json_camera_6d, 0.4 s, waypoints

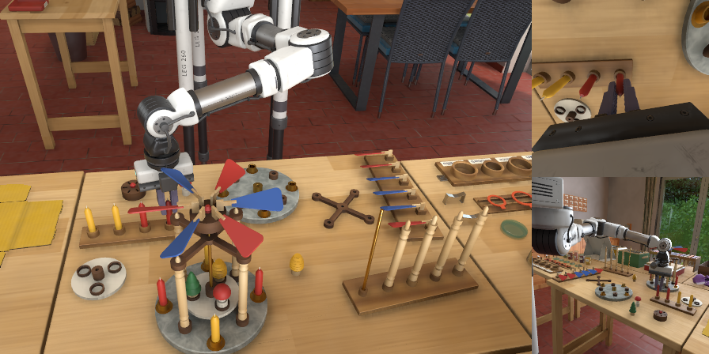R -212 66 958, -4 80 60, 92 -20 33, 13. Base. Camera 703, 5 -80 -59
{"arm": {"position": [-0.212, 0.066, 0.958], "rotation": [-0.380, -0.565, 0.732, 0.924, -0.195, 0.329], "gripper": 0.013}, "base": [0.000, 0.000, 0.000]}

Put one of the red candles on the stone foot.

{"arm": {"position": [-0.190, 0.034, 0.948], "rotation": [-0.379, -0.565, 0.733, 0.924, -0.194, 0.329], "gripper": 0.009}, "base": [0.000, 0.000, 0.000]}
